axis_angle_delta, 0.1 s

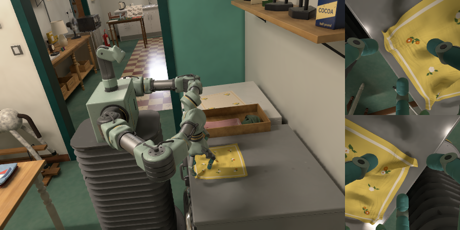R 387 -267 912, 0 0 -100, -100 6 0, 67, tips 0 -42 146, 36 20 146, -36 21 147. L 387 -94 911, 0 0 -100, 100 6 0, 66, tips 0 42 147, 36 -21 146, -34 -20 147. Base. Camera 356 -1180 1652, -5 89 -46, 99 -1 -13

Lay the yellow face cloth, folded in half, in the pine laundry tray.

right position: 2.0 -0.3 1.3; rotation: 0.01 0.01 1.00 7.1; gripper: 7.1; thumb: 0.0 -0.2 0.0; index: 0.2 0.1 0.0; middle: -0.2 0.1 0.0
left position: 2.0 0.9 1.3; rotation: 0.01 0.01 -1.00 7.9; gripper: 7.1; thumb: 0.0 0.2 0.0; index: 0.2 -0.1 0.0; middle: -0.4 -0.2 0.0
base: 0.0 0.0 0.0
